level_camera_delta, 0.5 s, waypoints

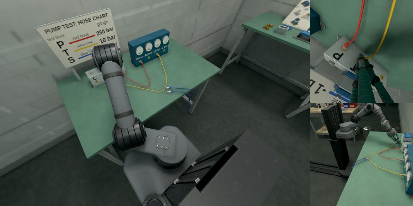R -317 658 711, -32 76 57, 37 65 -66, 15. Base. Camera 1517, 0 83 56, 100 0 0

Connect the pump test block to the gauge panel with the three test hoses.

R499501501500500500486 B500500500
